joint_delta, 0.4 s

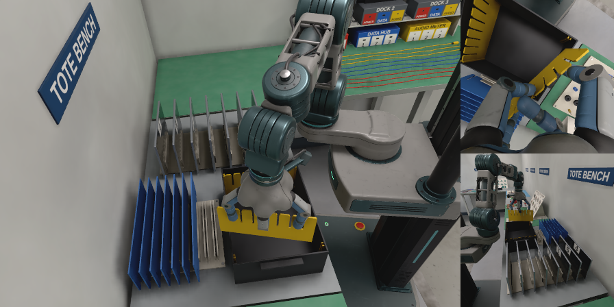R joints 7 -78 16 95 5 73 -20, 358 329 214, 1 -7 -100, 6 100 -7, 0, tips 0 -16 153, 68 0 157, 0 -23 110, -69 0 158. Torso joints 591. Base. Camera 346 710 795, 13 -70 -70, -99 -12 -7

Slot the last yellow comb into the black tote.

R468472504508515495394500t500522485i498500500m500500500r501500500
